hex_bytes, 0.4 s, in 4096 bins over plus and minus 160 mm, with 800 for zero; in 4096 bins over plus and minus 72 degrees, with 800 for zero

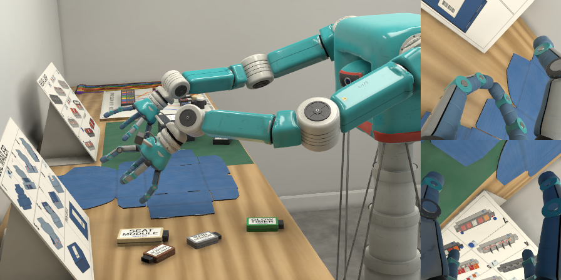R -284 478 1929, -77 63 -14, -62 -78 -12, 126, tips 0 -73 123, 73 0 123, 0 73 123, -73 0 123. L -223 478 1464, -78 62 -6, -62 -79 -4, 120, tips 0 67 123, 5 0 121, 0 -66 123, -5 0 121. Base. Camera 1372, -1 26 97, 100 4 0

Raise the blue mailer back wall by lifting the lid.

7EA7168C98008008000108008008008008008008008008008008008007E871A8CA8008008000BB800800800800800800800800800800800800800800800
